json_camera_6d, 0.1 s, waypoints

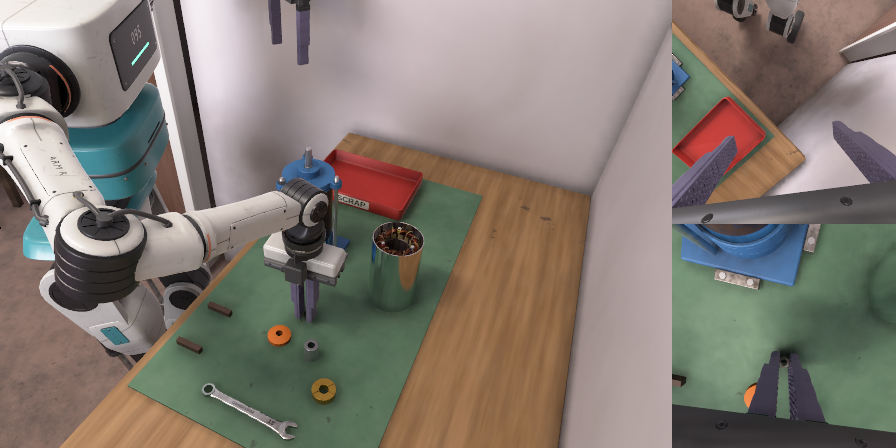R -57 163 905, -3 76 65, 93 25 -26, 12. L -109 -411 1141, -3 76 65, -50 -57 65, 128. Base. Camera 737, 2 -76 -65
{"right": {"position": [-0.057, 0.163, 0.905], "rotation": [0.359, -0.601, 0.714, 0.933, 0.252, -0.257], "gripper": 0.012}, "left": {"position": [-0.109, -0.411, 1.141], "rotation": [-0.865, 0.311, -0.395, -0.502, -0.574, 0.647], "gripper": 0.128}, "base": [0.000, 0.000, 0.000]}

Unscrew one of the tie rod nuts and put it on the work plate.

{"right": {"position": [-0.057, 0.164, 0.906], "rotation": [0.353, -0.603, 0.716, 0.935, 0.248, -0.253], "gripper": 0.026}, "left": {"position": [-0.110, -0.412, 1.141], "rotation": [-0.868, 0.305, -0.391, -0.495, -0.577, 0.649], "gripper": 0.128}, "base": [0.000, 0.000, 0.000]}
